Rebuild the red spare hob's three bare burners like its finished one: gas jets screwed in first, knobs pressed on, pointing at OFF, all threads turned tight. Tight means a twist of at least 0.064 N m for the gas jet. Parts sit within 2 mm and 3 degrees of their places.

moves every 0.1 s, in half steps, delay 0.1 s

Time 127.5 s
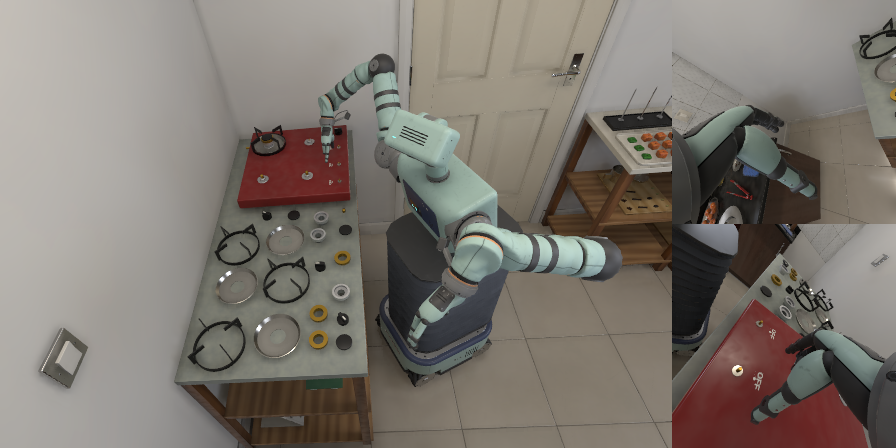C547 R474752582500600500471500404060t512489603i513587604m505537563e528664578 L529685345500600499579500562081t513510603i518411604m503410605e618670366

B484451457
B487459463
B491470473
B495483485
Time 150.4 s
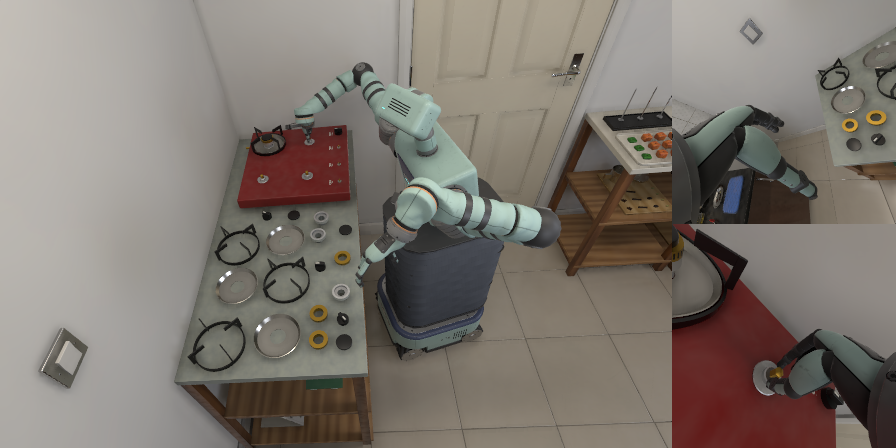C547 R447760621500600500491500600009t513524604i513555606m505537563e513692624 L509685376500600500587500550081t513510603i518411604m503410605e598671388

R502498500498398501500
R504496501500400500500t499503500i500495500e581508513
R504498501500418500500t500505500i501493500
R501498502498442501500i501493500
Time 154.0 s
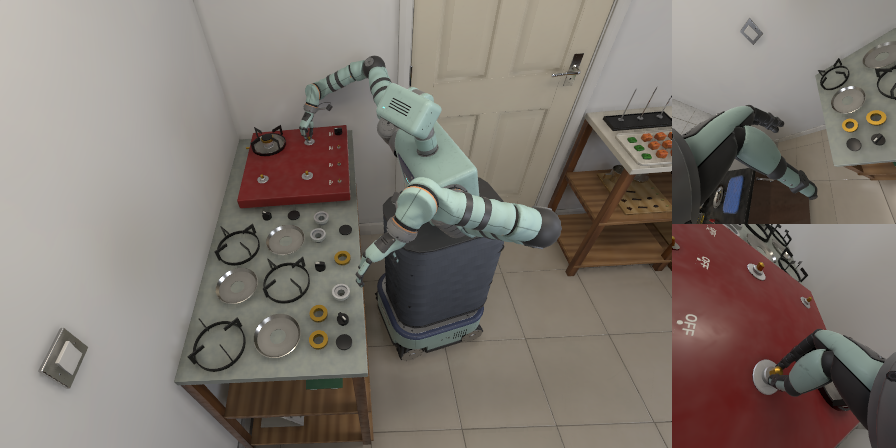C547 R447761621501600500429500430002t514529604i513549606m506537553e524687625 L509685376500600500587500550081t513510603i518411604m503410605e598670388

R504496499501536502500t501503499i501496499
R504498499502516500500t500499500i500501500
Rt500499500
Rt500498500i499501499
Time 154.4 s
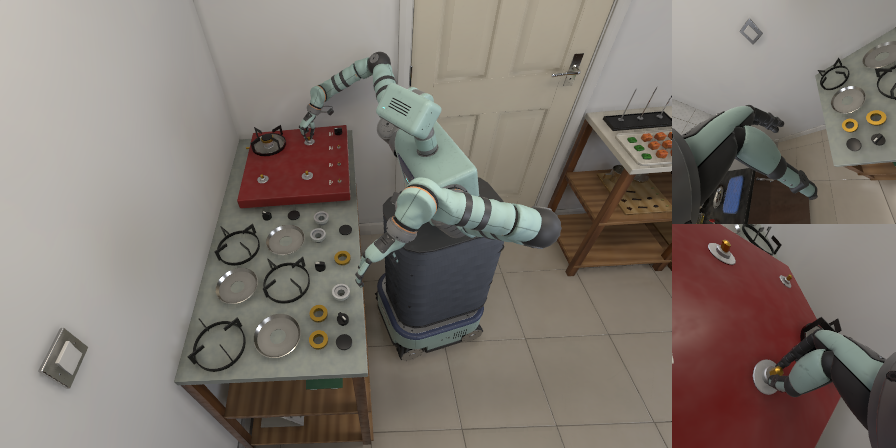C547 R447761621501600500414501448004t513527604i513551606m506537553e529683624 L509685376500600500587500550081t513510603i518411604m503410605e598670388

Rt500497500i499502499
Rt500496500i499503500
R502496499500496500500t500498500
R502496499500476500500t500501500i500503500m500500502
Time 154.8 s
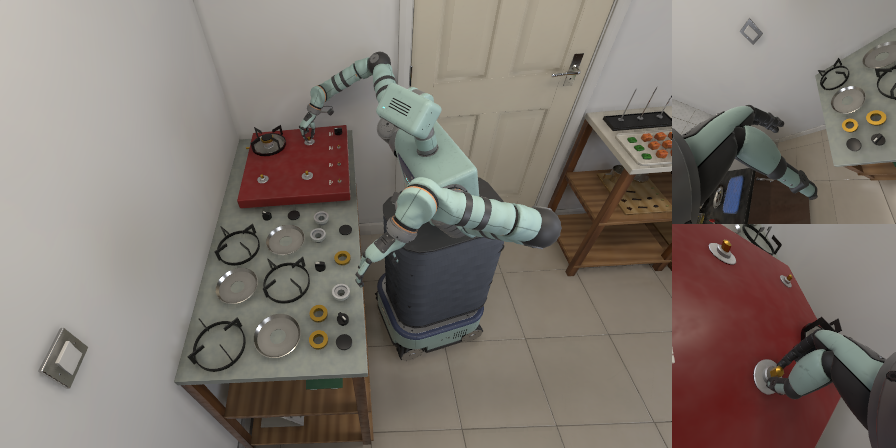C547 R447761621501600500415501448009t513524604i513554606m506537553e530683624 L509685376500600500587500550081t513510603i518411604m503410605e598670388

R502498499500452500500t500501500i500501499m500498503
R502498500500426500500m500499506
R500498500500406500500i500499500m500500504
R500498498500398500500m500500502
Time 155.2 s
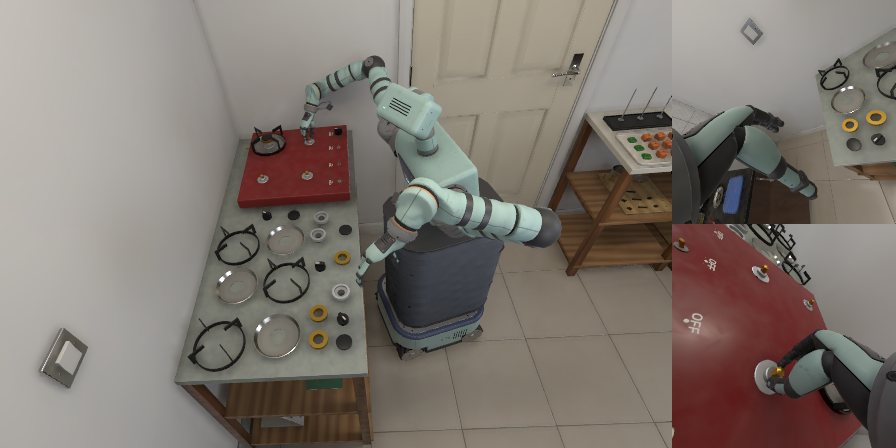C547 R447760621500600500445501416008t513525604i513555605m506536557e524687625 L509685376500600500587500550081t513510603i518411604m503410605e598670388

R502498499500396500500t499499500m500500502
R502496499500396500500
R502496499500398500500
R502498499502398499500m499500502
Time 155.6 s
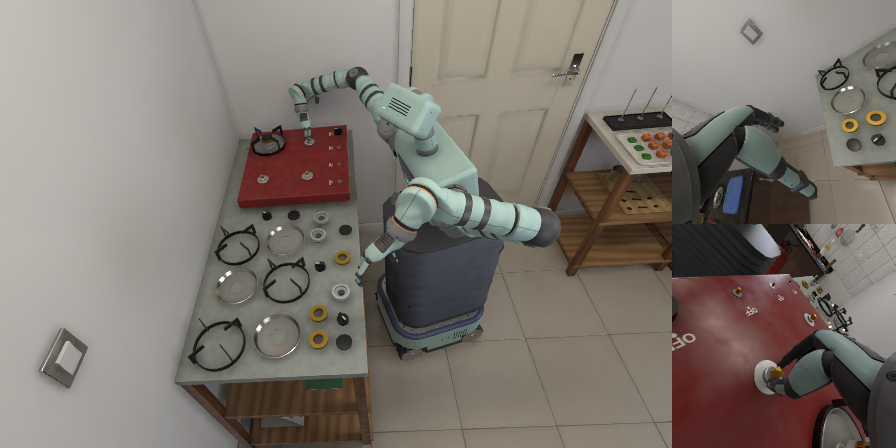C547 R447760620499600500521500402008t513524604i513555606m506536560e508696623 L509685376500600500587500550081t513510603i518411604m503410605e598670388

R502498499502396499500e440518468
R502498499502396500500m500500502
R502496499502396500500
R504496499502396499500m500501501
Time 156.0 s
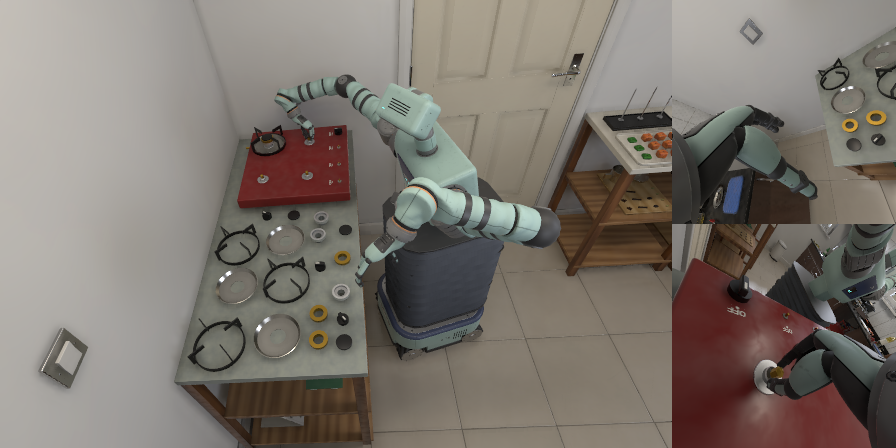C547 R447761620499600499584500446009t512524604i513554606m505536562e496700617 L509685376500600500587500550081t513510603i518411604m503410605e598671388

R504496501502396499500
R504498501502396500500
R502498500502396500500
R502496500500396500500
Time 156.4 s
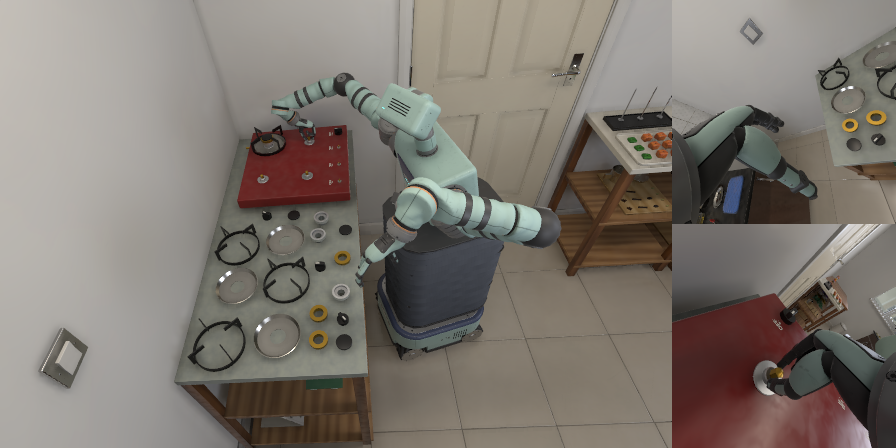C547 R447761620500600500597500523009t512524604i513554606m505537562e494697616 L509685376500600500587500550081t513510603i518411604m503410605e598671388

R502496500500398500500
R502498499500400500500
R502498499500400500500
R502496500500398502500
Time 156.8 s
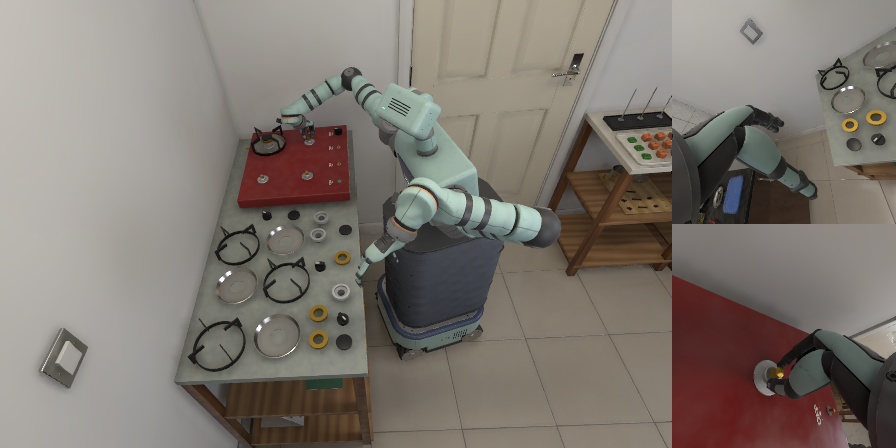C547 R447761620500600500552500585009t512524604i513554606m505537562e501694619 L509685376500600500587500550081t513510603i518411604m503410605e598671388

R504496501500398502500
R504496501500398500500
R502496500500398500500e579502520
R502498500498400500500
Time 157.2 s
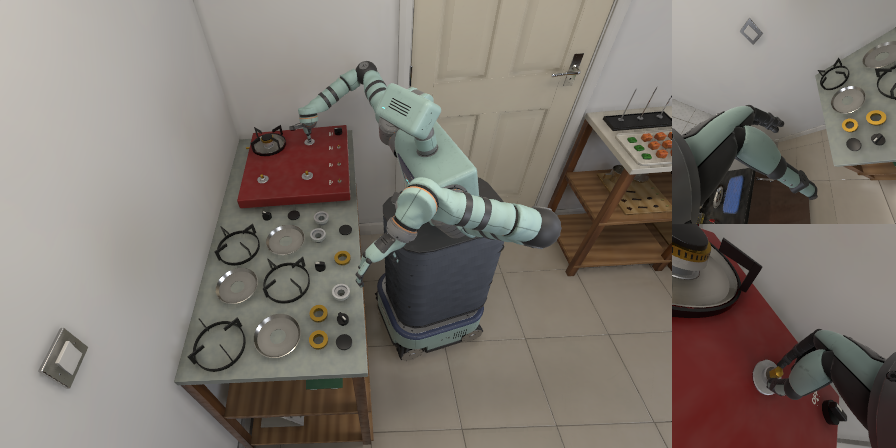C547 R447760621501600501475500597009t512524604i513554606m505537562e516692625 L509685376500600500587500550081t513510603i518411604m503410605e598671388

R502498500498400500500
R501498502498400501500e576508509
R501498502498402501500t500502500i500496500
R501496502498418501500t500504500i500494500
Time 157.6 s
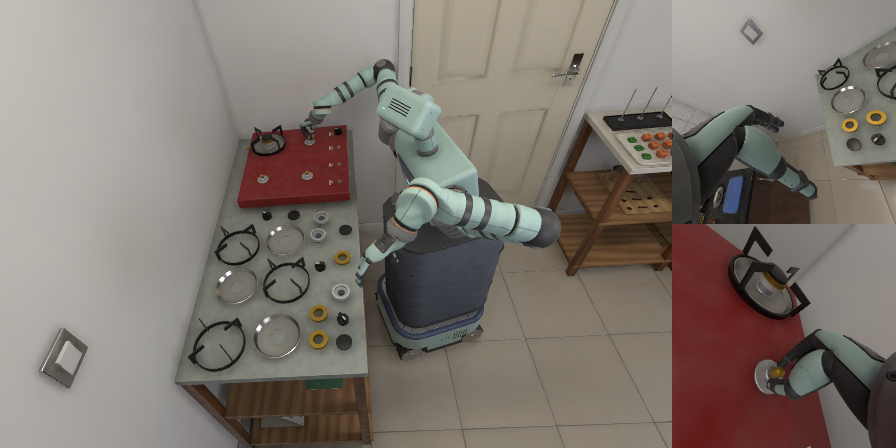C547 R447761620501600501414501551009t512524604i513554606m505537562e534693628 L509685376500600500587500550081t513510603i518411604m503410605e598671388

R501496504498442501500t500504500i501493500e520508501
R500496502498470501500t500504500i500498499
R502498500t500504500
R504498501500504500500t500502499i501493498
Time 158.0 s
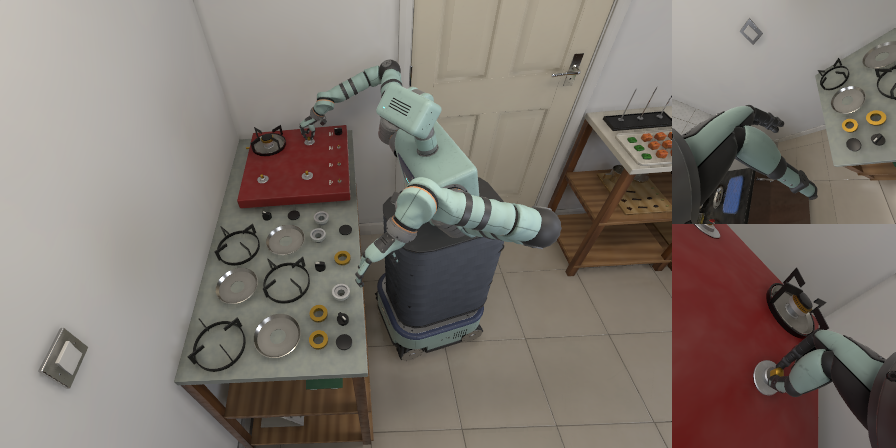C547 R447760620500600500401500517004t513527605i513551606m505537562e540694628 L509685376500600500587500550081t513510603i518411604m503410605e598670388

R502496500500512500500t501506498i502488497m500500498
R502496500500528500500t501510496i503483495m500500497
R502498499500550500500
R504498499500574500500t501511497m500500497e463496499
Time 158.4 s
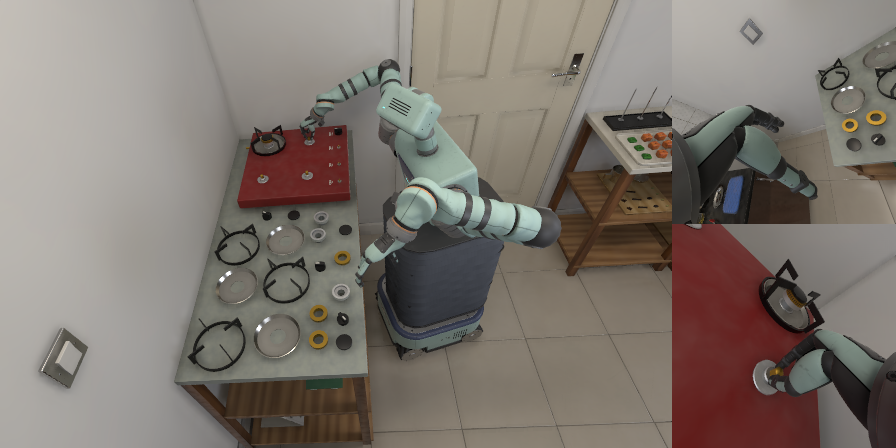C547 R447761621500600500405500532002t513528604i514549606m505537560e539694628 L509685376500600500587500550081t513510603i518411604m503410605e598670388

R504498499500592500500
R502496499500602500500m500500497
R502498499500604500500
R502498499502604499500
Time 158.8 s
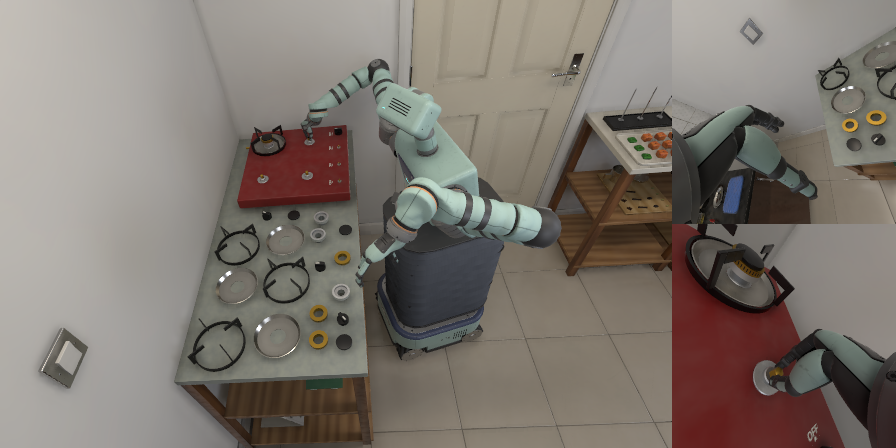C547 R447760621500600499448501586002t512528604i514549606m505537557e528692627 L509685376500600500587500550081t513510603i518411604m503410605e598671388

R502498499502604499500t503511496i501486495m500500498
R503498497500604500500
R503498497500604500500
R502498499500602498500t503512496i502487495m500500498
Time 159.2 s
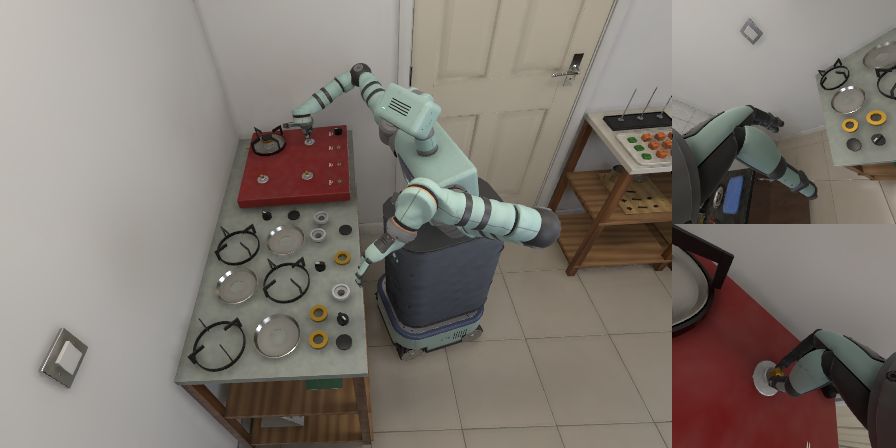C547 R447761621499600499524501597002t512528604i513549606m505537555e511692623 L509685376500600500587500550081t513510603i518411604m503410605e598671388

R502498499500602498500e438506469
R502498499500602498500
R500496498500602500500
R500498498500602500500
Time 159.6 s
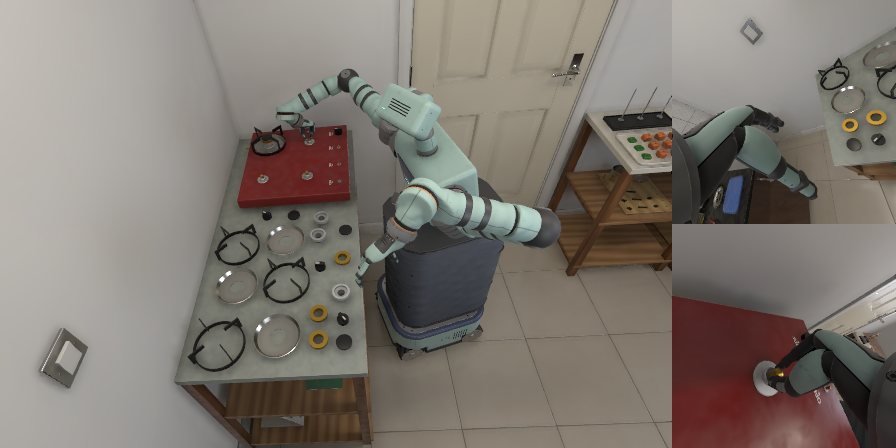C547 R447761620500600500585500552002t512528604i513548606m505537553e498694617 L509686376500600500587500550081t513510603i518411604m503410605e598671388

R500498498500602500500
R500498500500602500500
R502498500500600500500
R502498500500600500500
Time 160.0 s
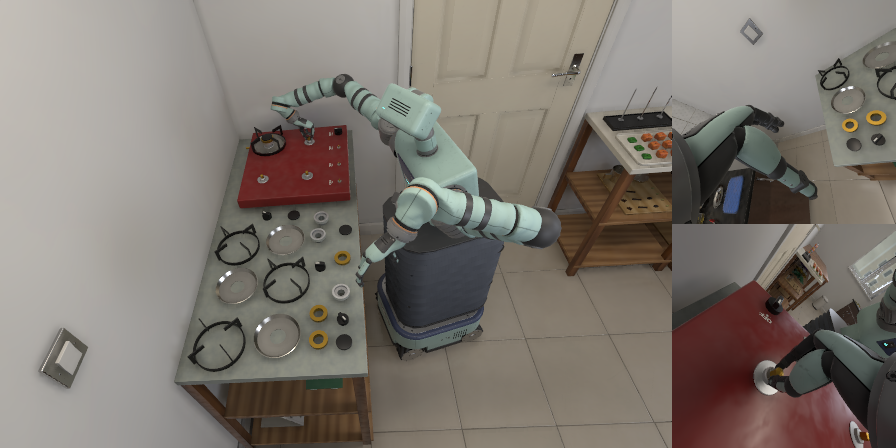C547 R447761620500600500597500475002t512528604i513549606m505537553e493698615 L509685376500600500587500550081t513510603i518411604m503410605e598671388

R502498500500600500500
R501498502500600500500
R501498502500600502500
R504498501501602502500
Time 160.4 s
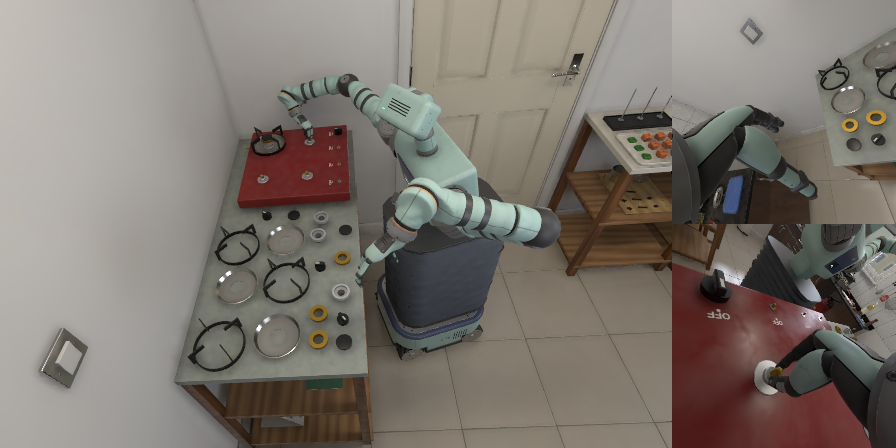C547 R447761620501600500552500415002t513528604i513549606m505537553e498700619 L509685376500600500587500550081t513510603i518411604m503410605e598671388

R504496501500602502500
R501498502500602502500
R503498503500602500500
R504496501500602502500e577460507
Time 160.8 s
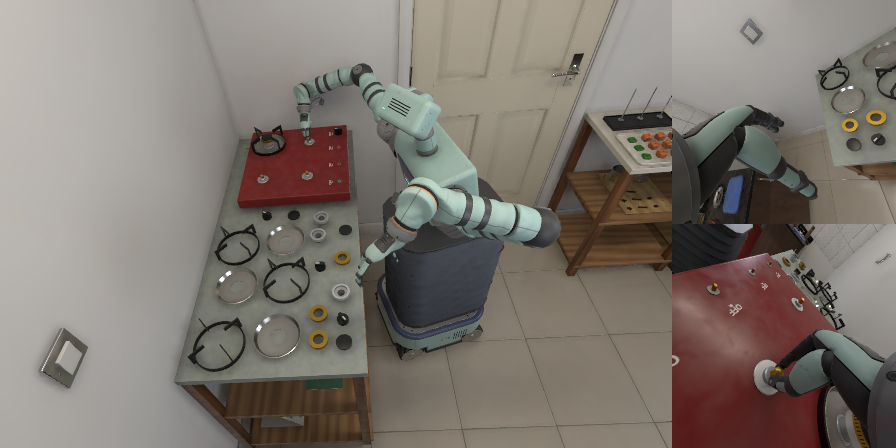C547 R447761620501600500477501403002t513528604i513549606m505537553e512693624 L509685376500600500587500550081t513510603i518411604m503410605e598671388

R504498501501598502500
R504498501500582502500
R504496501500560502500t503509498i502490497m500501499
R504498499501534502500t501503499i501496499m500501500
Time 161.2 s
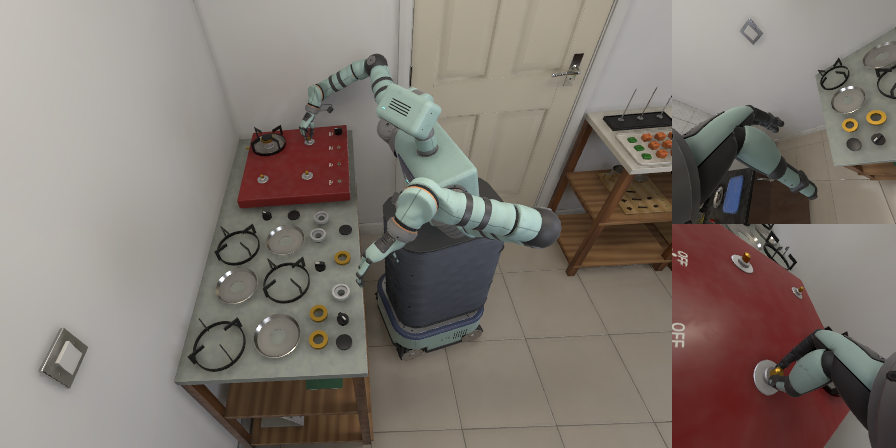C547 R447761620501600499421500439002t513528604i513549606m505537553e526685625 L509685376500600500587500550081t513510603i518411604m503410605e598671388

R504498499502514500500t500499500i500501500m500499500
Rm500499500
Rt500498500i499501500
Rt500497500i499502500
Rt500497500i500503499
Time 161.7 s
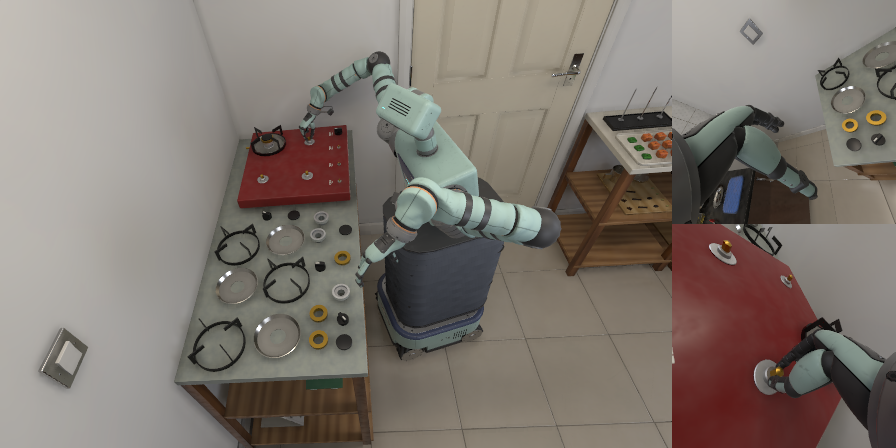C547 R447761620501600500415501448005t513527604i513551606m505537553e529683624 L509685376500600500587500550081t513510603i518411604m503410605e598671388

Rt500499500
R502498500500496500500t500501500m500500501
R502498499500476500500t500501500i499502500m500500504
R502496499500450500500i500501500m500500503
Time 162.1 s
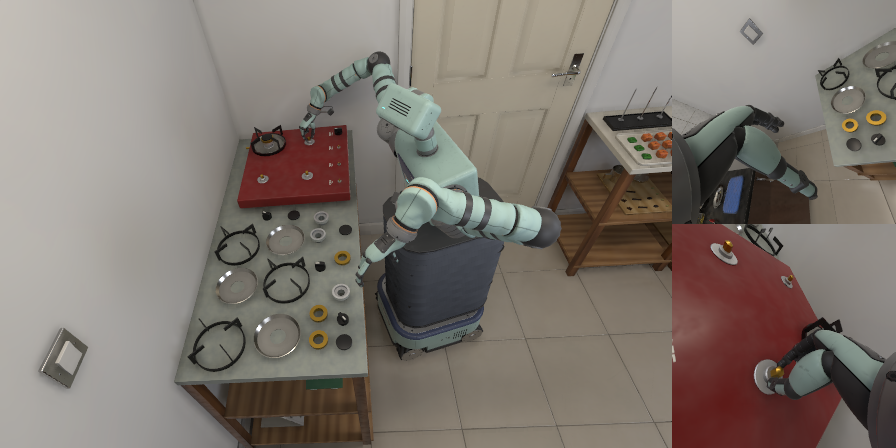C547 R447761621501600500415501447008t513525604i513554605m505537553e529683624 L509685376500600500587500550081t513510603i518411604m503410605e598671388

R502496500500422500500t500499500m500500506
R502498500500402500500i500499500
R500498500500394500500
R500498498500392500500m500500502
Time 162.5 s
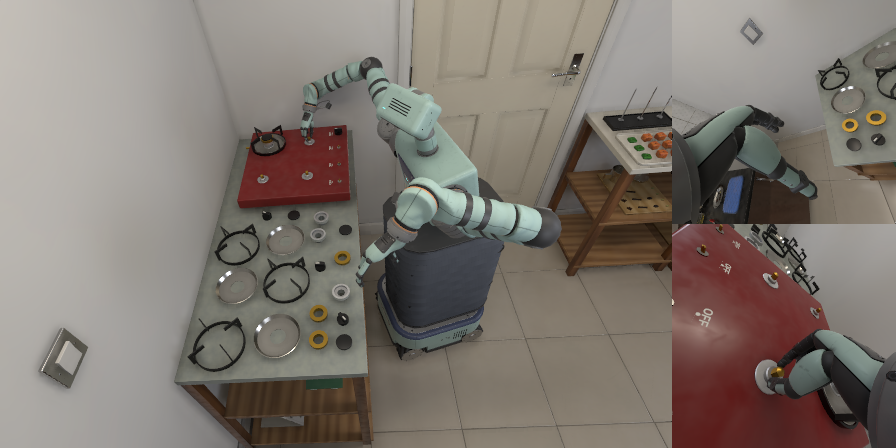C547 R447761621500600500456500410009t513525604i513555605m505536559e519689625 L509685376500600500587500550081t513510603i518411604m503410605e598671388

R502498499500392500500m500500502
R502498499500392500500
R502498499502392499500e431528470
R502498499502392499500m500500501
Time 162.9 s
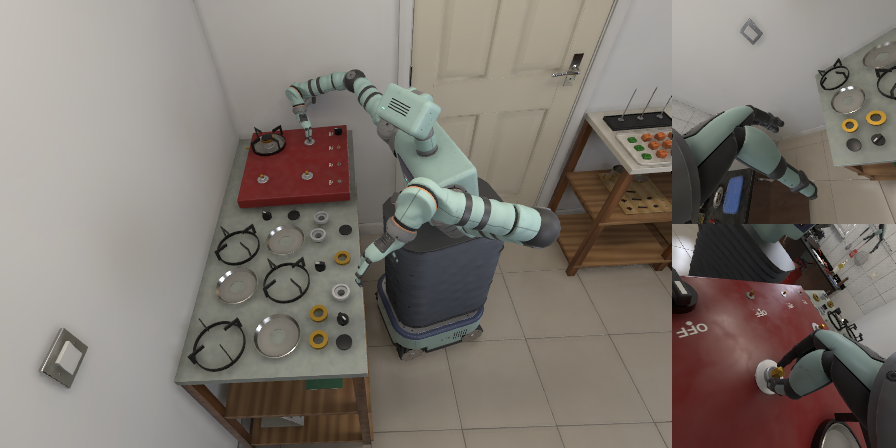C547 R447761621499600499537500407009t513524604i513555605m505536561e503699621 L509685376500600500587500550081t513510603i518411604m503410605e598671388

R502494499502392500500
R502496499502392500500
R502496499502392499500
R502498499502390499500
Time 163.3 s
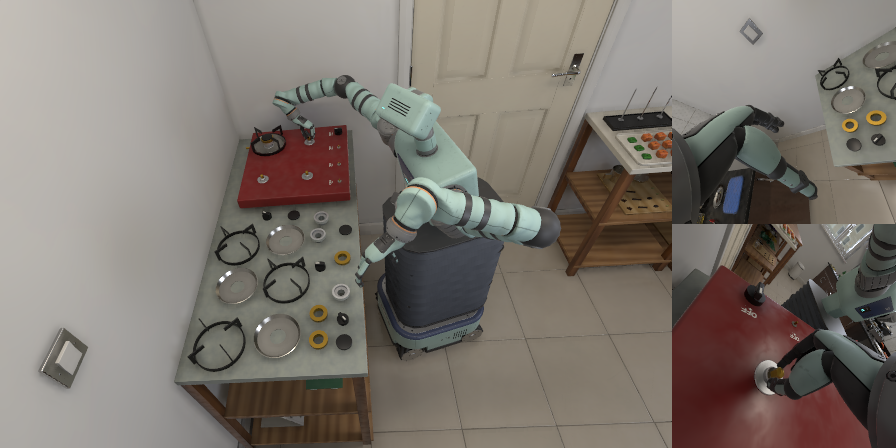C547 R447761620499600499593500463009t513524604i513554605m506536562e494700616 L509685376500600500587500550081t513510603i518411604m503410605e598671388

R502498499502390500500
R504496501502392500500
R504496501500392500500
R502498500500392500500
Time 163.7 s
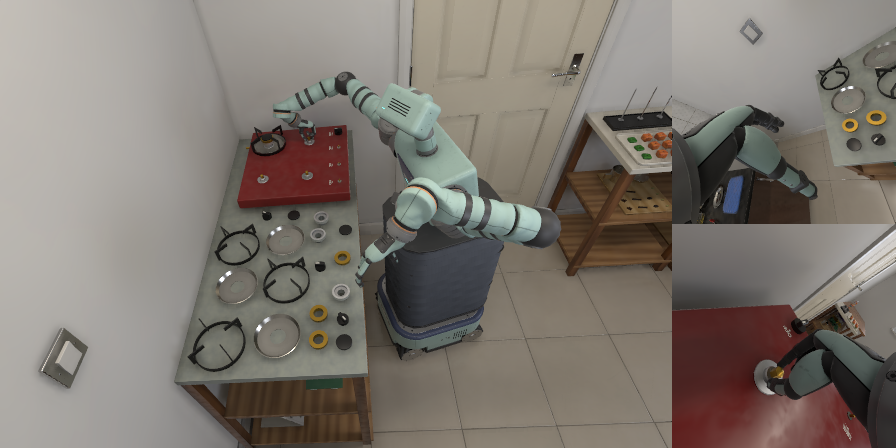C547 R447761620500600500589500545009t513524604i513554605m506536562e496696617 L509685376500600500587500550081t513510603i518411604m503410605e598671388

R502498500500394500500
R502496500500394500500
R502496500500394502500
R502496500500394502500
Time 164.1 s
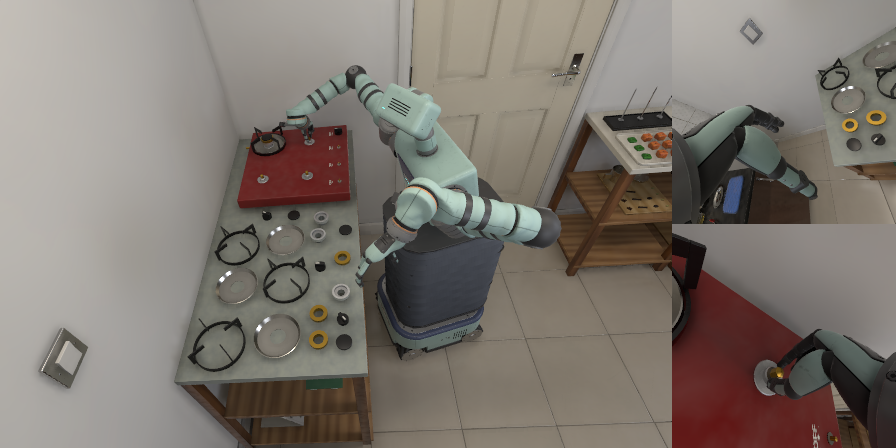C547 R447761621500600500527500596009t513524604i513554605m506536562e508693622 L509685376500600500587500550081t513510603i518411604m503410605e598671388

R502496500500394500500e583498521
R502498500498394500500
R502500500498394500500
R504498501498398501500t500502500i500497500e577506507
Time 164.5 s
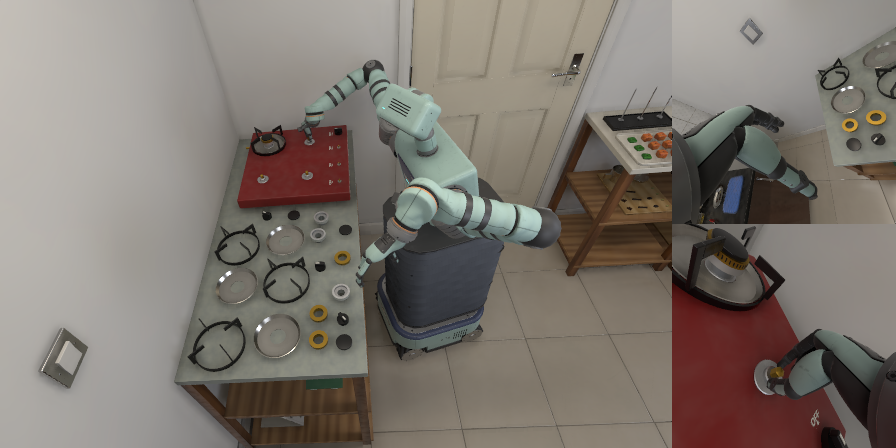C547 R447761620501600500447500585009t513524604i513554605m506536562e526692627 L509685376500600500587500550081t513510603i518411604m503410605e598671388

R501496502498416501500t500504500i500495500
R501496504498438501500i500496500
R501496502498466501500t500504500i500500499
Rt500503500
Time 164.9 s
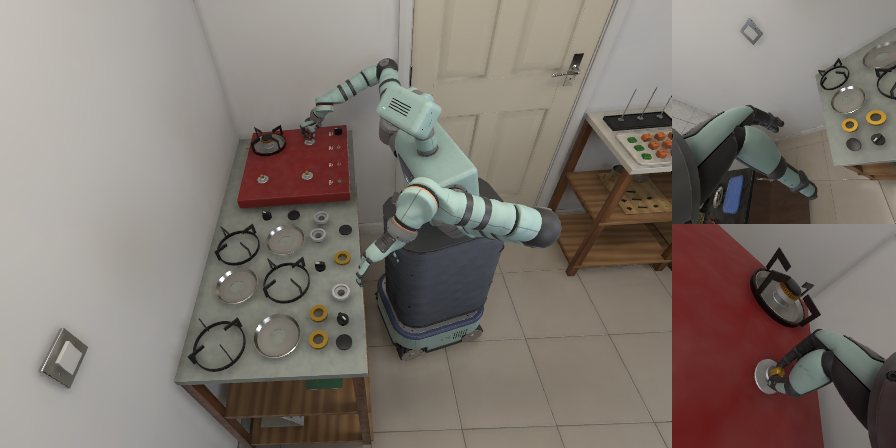C547 R447761620501600500406500535005t513527604i513552606m506536562e538692628 L509685376500600500587500550081t513510603i518411604m503410605e598671388

R502496500500504500500t500499500i500497499
R502496500500514500500t500504499i501492499m500500499
R502498500498532500500t501509497i502488497m500500497e487502501
R502498500500552500500t501511496i502486495
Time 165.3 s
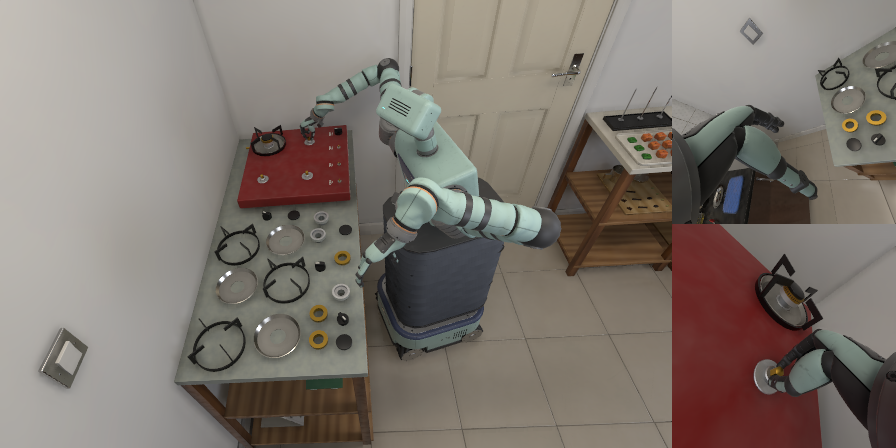C547 R447761620500600500406500535003t513528604i513551605m506536562e538692628 L509685376500600500587500550081t513510603i518411604m503410605e598671388

R502498499500576500500m500500497
R502498499500596500500t501511497i502487496m500500497
R502496499500606500500
R502498499502608500500i502488496m500500497
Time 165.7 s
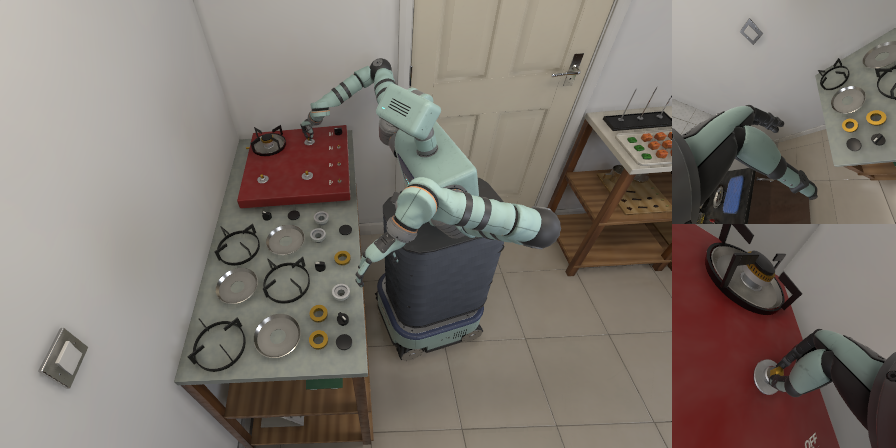C547 R447761621500600499438501579002t512529604i513550605m506537558e528691627 L509685376500600500587500550081t513510603i518411604m503410605e598671388

R502498499502608499500
R502498499500606498500
R502498499500606498500t502512496m500500498
R502498499500608498500e427508469
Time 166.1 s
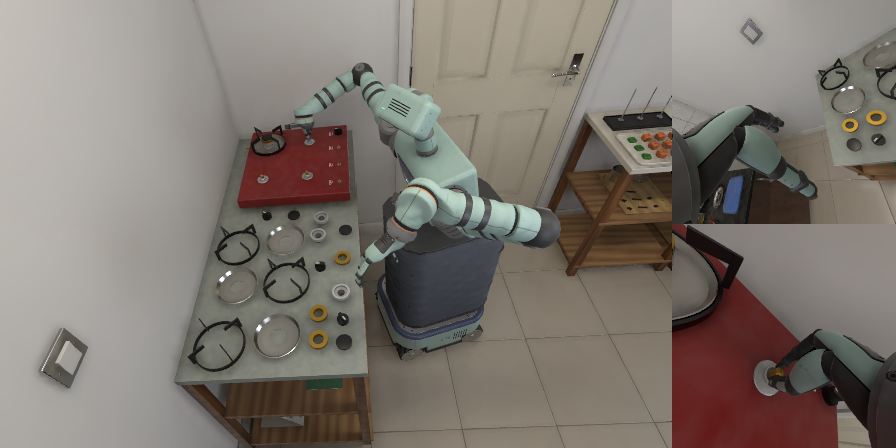C547 R447761621499600500516501599002t512528604i513549605m506537556e510693623 L509685376500600500587500550081t513510603i518411604m503410605e598671388

R502498499500608500500
R502496499500606500500t503512496m500501498
R502498500500606500500
R500498500500604500500
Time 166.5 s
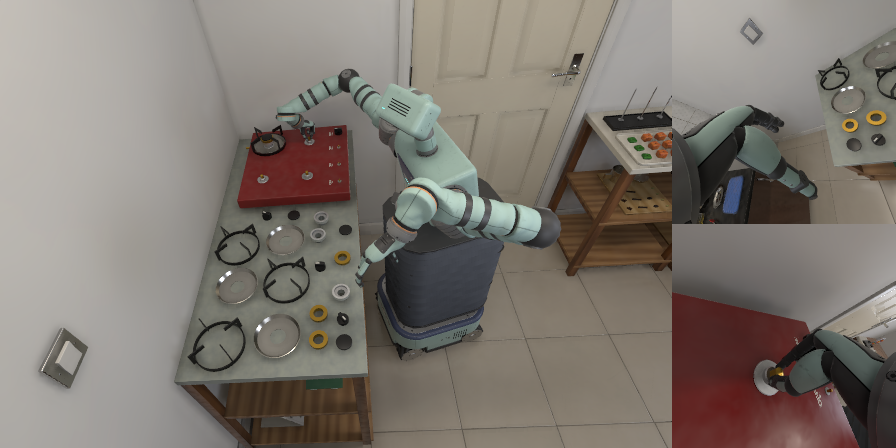C547 R447761620500600500583500555002t512528604i513549605m506537554e497695617 L509685376500600500587500550081t513510603i518411604m503410605e598671388

R502498500500604500500
R502498500500604500500
R502498500500604500500
R502498500500606502500
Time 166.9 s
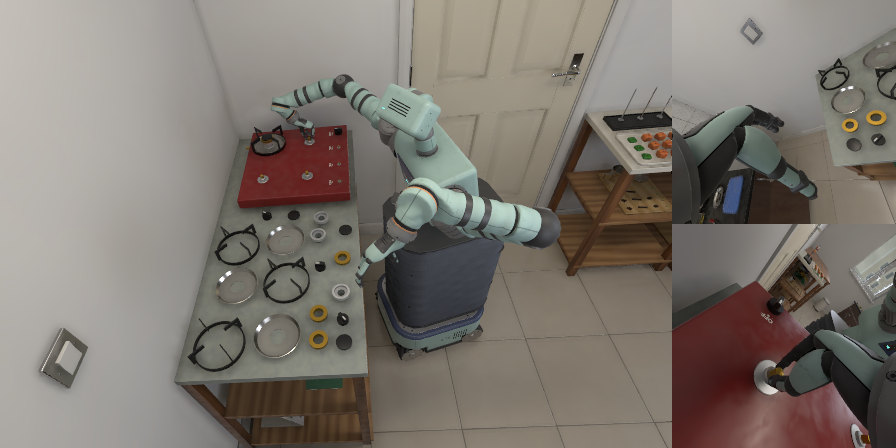C547 R447761620500600500597500477003t513528604i513549605m506538553e493699615 L509685376500600500587500550081t513510603i518411604m503410605e598671388

R503498503500606502500
R503498503500604500500
R502498500500606500500
R502498500501606502500
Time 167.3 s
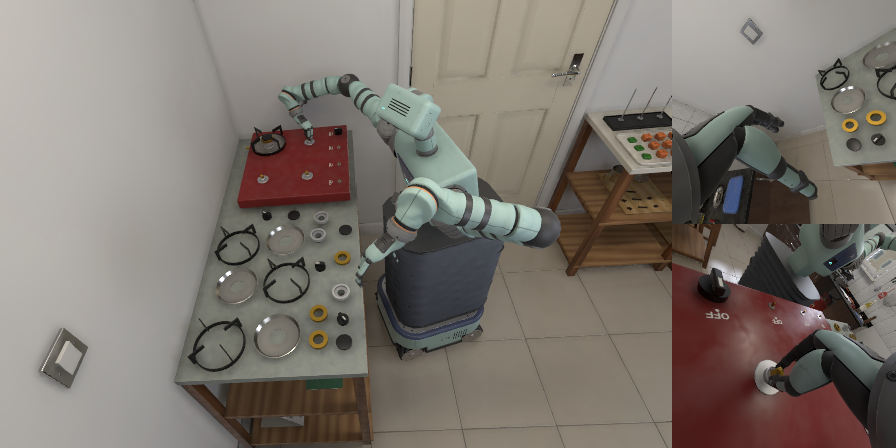C547 R447761620501600500550500413003t512528604i513549605m506538553e500700620 L509685376500600500587500550081t513510603i518411604m503410605e598671388

R504496501501606502500
R504498501500608502500
R504498501500606502500e579456508
R504498501501602502500
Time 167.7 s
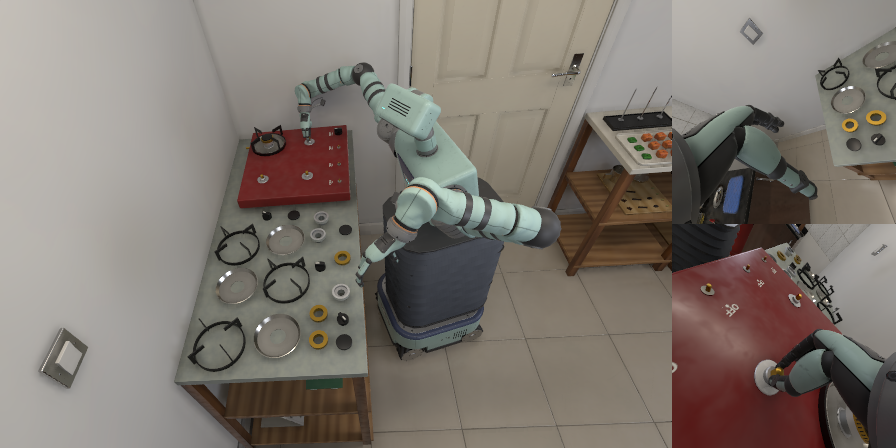C547 R447761620501600500471501404002t513528604i513549605m506538553e515691624 L509685376500600500587500550081t513510603i518411604m503410605e598671388

R504498501501586502500
R504496501500564502500t501508497i501491497
R504498499500538502500t500503499i500497499
R504498499501516502500t500499500i500501500
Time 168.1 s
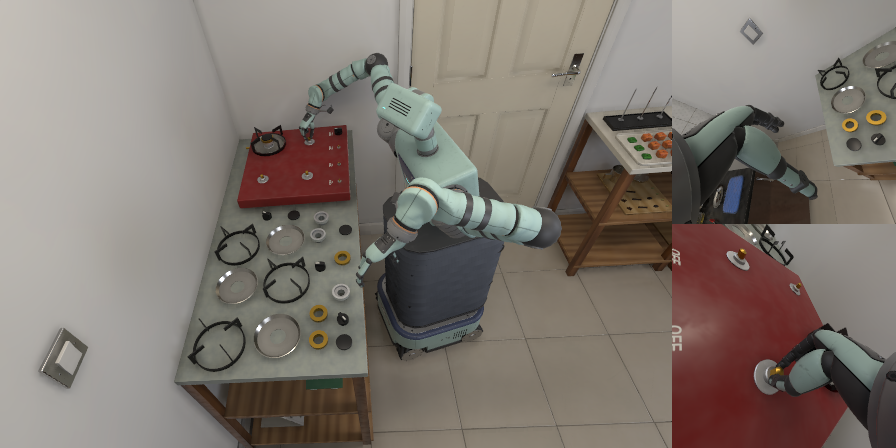C547 R447761621501600500419501442002t513529604i513550605m506538553e527684624 L509685376500600500587500550081t513510603i518411604m503410605e598671388

Rt500499500
Rt500498500i500501500
Rt501497500i500501500
Ri500502499
